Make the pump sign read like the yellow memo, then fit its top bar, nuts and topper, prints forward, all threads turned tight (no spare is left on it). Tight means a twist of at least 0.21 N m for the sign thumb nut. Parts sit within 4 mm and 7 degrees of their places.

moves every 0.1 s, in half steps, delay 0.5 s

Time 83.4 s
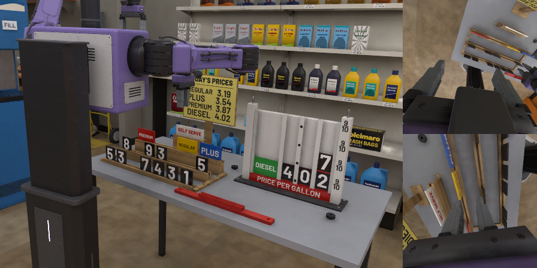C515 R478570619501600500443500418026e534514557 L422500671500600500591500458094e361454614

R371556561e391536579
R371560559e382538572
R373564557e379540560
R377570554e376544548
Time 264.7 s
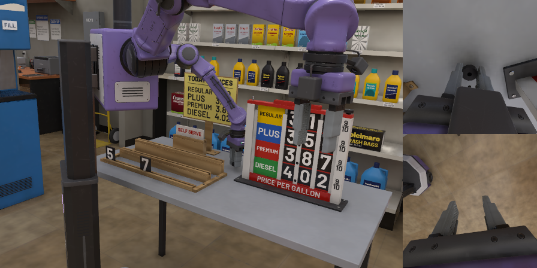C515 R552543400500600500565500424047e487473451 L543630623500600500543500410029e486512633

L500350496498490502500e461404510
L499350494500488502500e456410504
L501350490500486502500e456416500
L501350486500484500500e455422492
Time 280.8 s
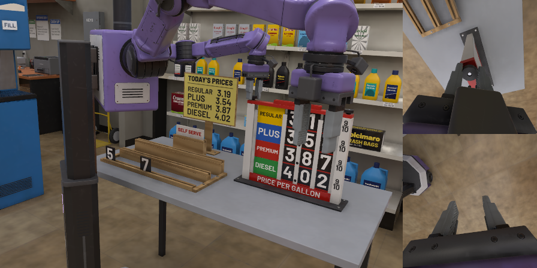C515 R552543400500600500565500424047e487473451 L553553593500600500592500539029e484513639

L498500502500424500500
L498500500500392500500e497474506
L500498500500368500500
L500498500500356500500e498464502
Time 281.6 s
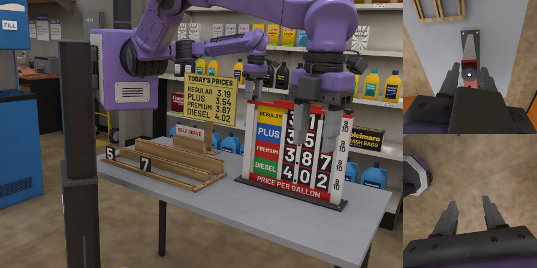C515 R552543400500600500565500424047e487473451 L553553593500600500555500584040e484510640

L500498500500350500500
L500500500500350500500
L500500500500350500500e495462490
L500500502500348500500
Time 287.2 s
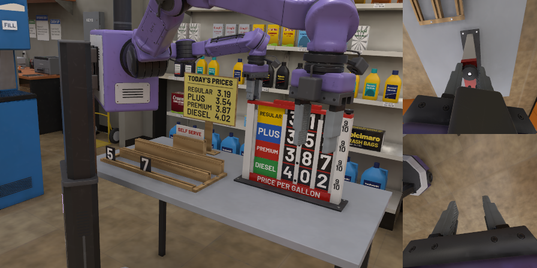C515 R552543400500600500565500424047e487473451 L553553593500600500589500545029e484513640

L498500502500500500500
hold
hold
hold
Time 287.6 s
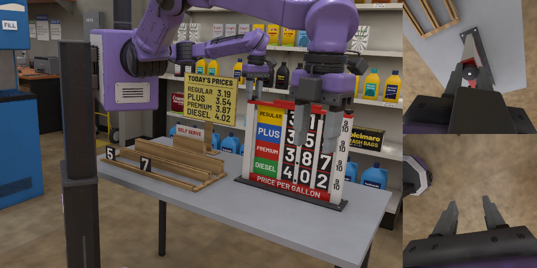C515 R552543400500600500565500424047e487473451 L553553593500600500592500538029e484514640

L498500502500482500510
L498500502500462500500
L498500502500424500500
L498500500500392500500e498472504
L500500500500366500500
L500500500500356500500e500470500
L500500500500352500500
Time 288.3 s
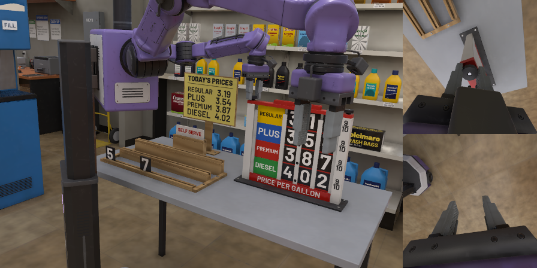C515 R552543400500600500565500424047e487473451 L553554593500600500591500542039e484513640

L500500500500350500500
L498500500500350500500e496464498
L498498502500348500500
L500498500500350500500
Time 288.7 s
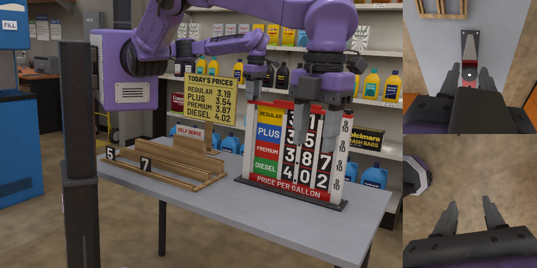C515 R552543400500600500565500424047e487473451 L553554593500600500554500584039e484508640

L500498502500350500500e495466494
L500500500500350500500
L500500502500350500500
L500500500500350500500e491462489
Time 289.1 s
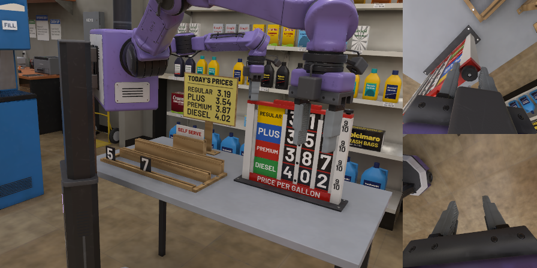C515 R552543400500600500565500424047e487473451 L553554593500600500477500597039e483503640

L500498500500350500500
L500498500500350500500e492464485
L500498500500350500500
L500500502500348500500
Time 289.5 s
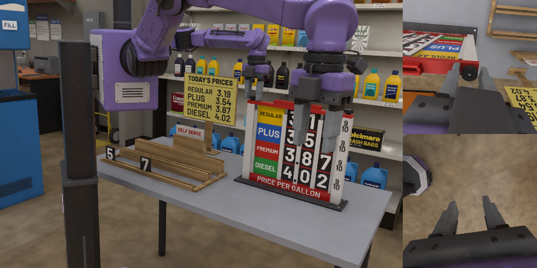C515 R552543400500600500565500424047e487473451 L553554593500600500413500549039e482497639

L498500502500348500500e492466479
L498500500500350500500
L500498500500350500500
L500498500500350500500e491470473
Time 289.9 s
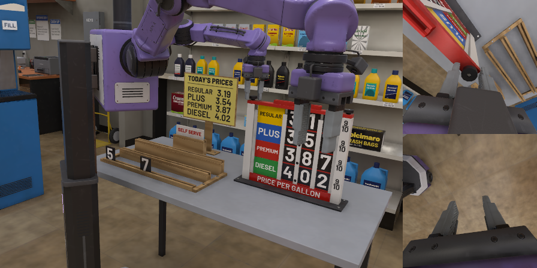C515 R552543400500600500565500424047e487473451 L553554593500600500408500461039e481491636

L500498502500350500500
L500500502500350500500
L500500502500350500500
L500500500500358500500e491476469
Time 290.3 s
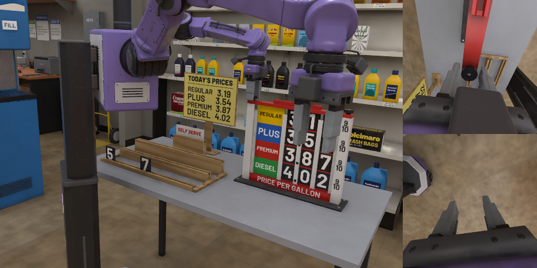C515 R552543400500600500565500424047e487473451 L553554593500600500456500410039e480485632

L500498500500368500500
L500500500500394500500
L500500502500420500483
L500500502500448500500
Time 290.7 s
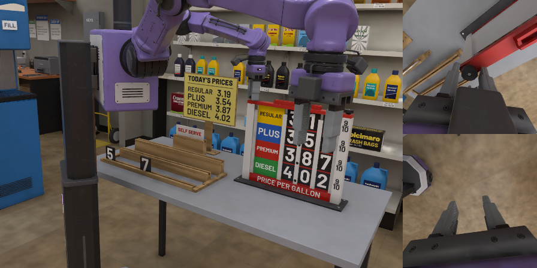C515 R552543400500600500565500424047e487473451 L553554593500600500535500406039e478480627

L500498502500476500500
L500498502500528500500
L500498502500580500500e505514526
L500498502500620500490
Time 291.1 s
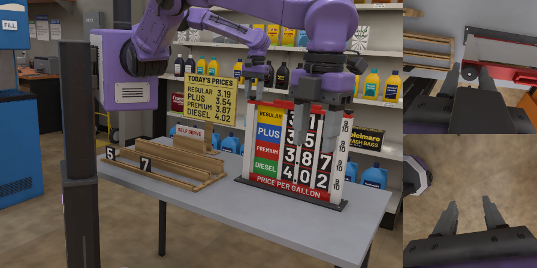C515 R552543400500600500565500424047e487473451 L553554593500600500587500450039e477478623

L500498502500638500500
L500498502498644500500
L500500500498644500500e508528537
L500500500498646500500
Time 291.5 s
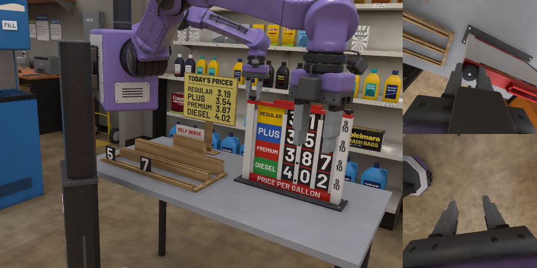C515 R552543400500600500565500424047e487473451 L553554593500600500590500457029e477478623

L500500500498646500500
L500500500498646500500e509534531
L500500500498646500500
L500500500498646500500
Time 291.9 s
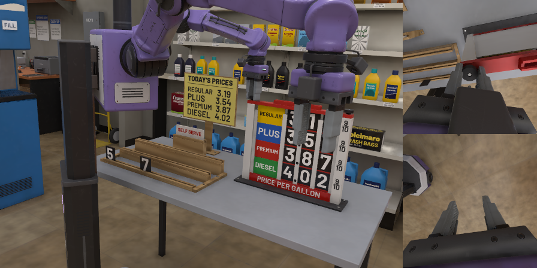C515 R552543400500600500565500424047e487473451 L553554593500600500539500408029e478481628

L500500500498646500500e509536525
L500500500498646500500
L500500500498646500500e508540521
L500500500498646500500
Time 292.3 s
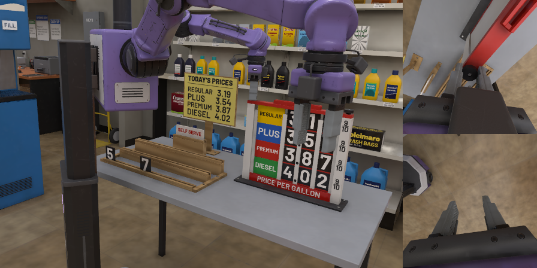C515 R552543400500600500565500424047e487473451 L553554593500600500462500408029e480486633

L500500498498646500500e508540515
L498500498500646500500
L498500498500646500500e507540511
L498500498500646500500
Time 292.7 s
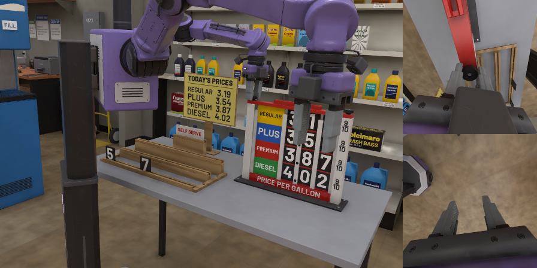C515 R552543400500600500565500424047e487473451 L553554594500600500407500462029e481492637

L498500498500646500500
L498500500500646500500e507542505
L498500500500646500500
L498500500500646500500
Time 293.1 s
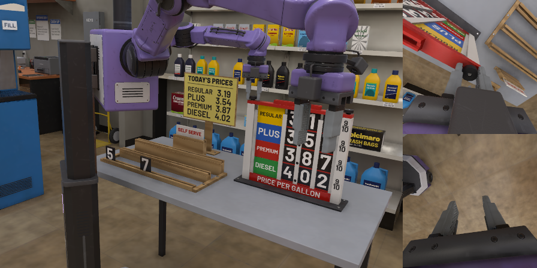C515 R552543400500600500565500424047e487473451 L553554594500600500408500540029e482497639

L498500500500646500500e506540499
L498500500500646500500
L498500500500646500500
L498500500500646500500e504538496
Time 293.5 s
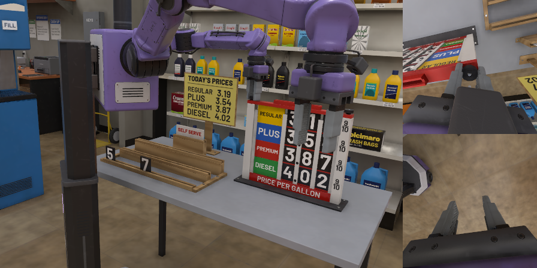C515 R552543400500600500565500424047e487473451 L553554593500600500464500593029e483504640

L498500500500640500500
L498500500500602500500
L498500502500560500500
hold
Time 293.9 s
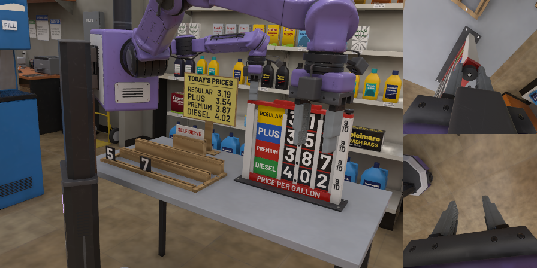C515 R552543400500600500565500424047e487473451 L553554593500600500541500591029e484509640

hold
hold
hold
L498500502500484500510
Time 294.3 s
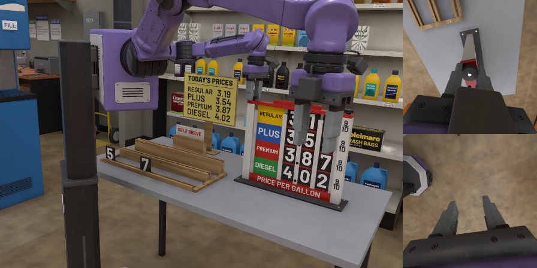C515 R552543400500600500565500424047e487473451 L553554593500600500589500545029e484514639

L498500502500464500500
L498500502500426500500e500486502
L500498500500396500500
L500498498500372500500
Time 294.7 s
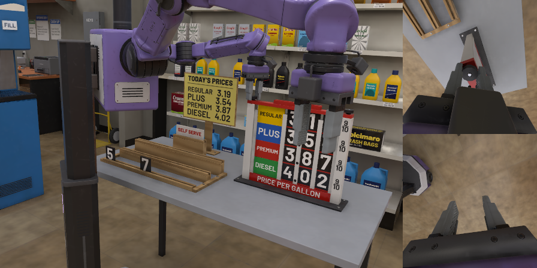C515 R552543400500600500565500424047e487473451 L553554593500600500592500539029e484514640

L500500500500362500500e500468500
L500500500500358500500
L500498502500356500500
L498498502500356500500e496466500
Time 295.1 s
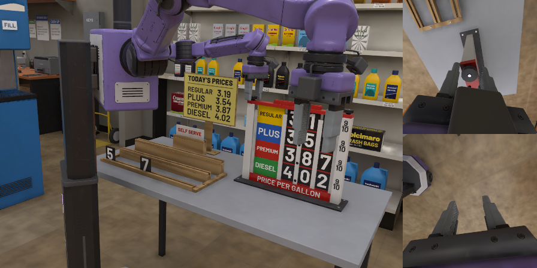C515 R552543400500600500565500424047e487473451 L553554593500600500570500571039e484512640

L498498502500356500500
L500500500500356500500
L500500500500356500500e495466494
L500500500500356500500
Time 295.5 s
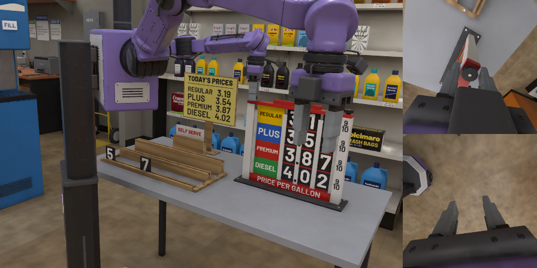C515 R552543400500600500565500424047e487473451 L553554593500600500511500599039e483506640

L500500500500356500500
L500498500500356500500e493466491
L500498500500356500500
L498498500500356500500
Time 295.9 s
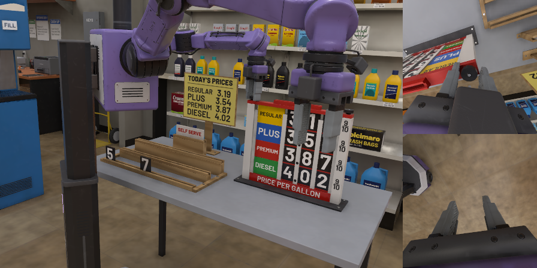C515 R552543400500600500565500424047e487473451 L553554593500600500438500578039e483500640

L500500500500356500500e492466485
L500500502500356500500
L500500502500356500500
L500498502500356500500e492468479
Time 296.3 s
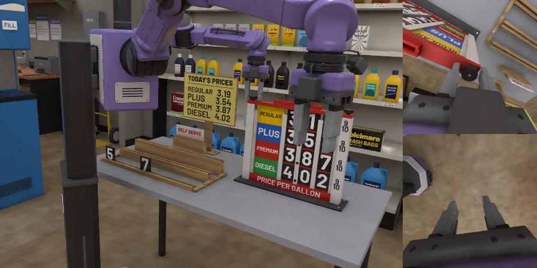C515 R552543400500600500565500424047e487473451 L553554593500600500401500512039e482495638

L498498500500358500500
L498498500500362500500
L500500500500374500500
L500500500500398500500e494480482
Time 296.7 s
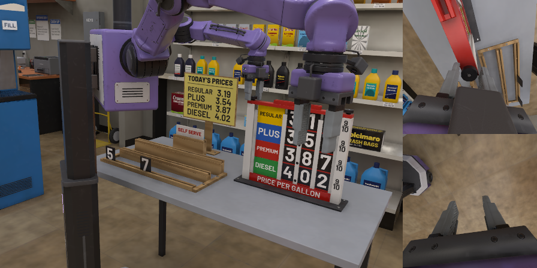C515 R552543400500600500565500424047e487473451 L553554593500600500421500438039e481489635

L500500502500424500482
L500500502500450500500
L500500500500476500500
L500500500498528500500
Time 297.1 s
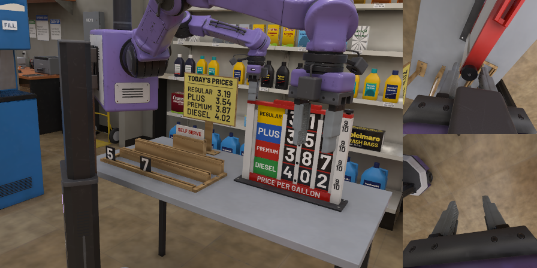C515 R552543400500600500565500424047e487473451 L553554593500600500485500401039e479484631

L500500500498578500500
L500500500498616500490e507528527
L500500500498634500500
L500500500498640500500
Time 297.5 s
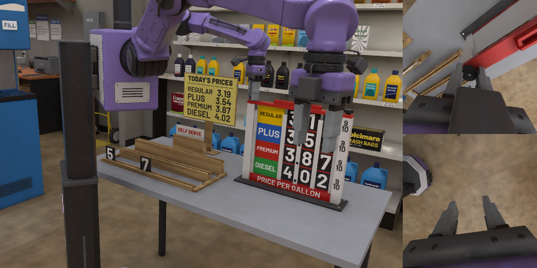C515 R552543400500600500565500424047e487473451 L553554593500600500519500402029e479482629

L500500500498642500500e509534525
L500500500498642500500
L498500500500642500500e510538523
L498500500500642500500
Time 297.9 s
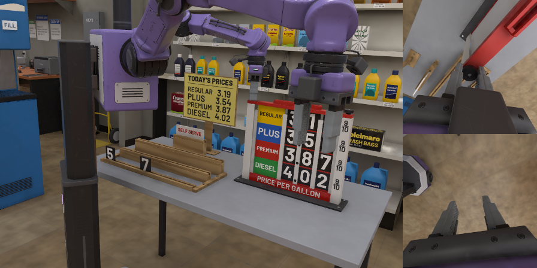C515 R552543400500600500565500424047e487473451 L553554593500600500462500408029e480485632

L498500500500642500500
L498500500500642502500e507540513
L498500500500642502500
L498500500500642502500
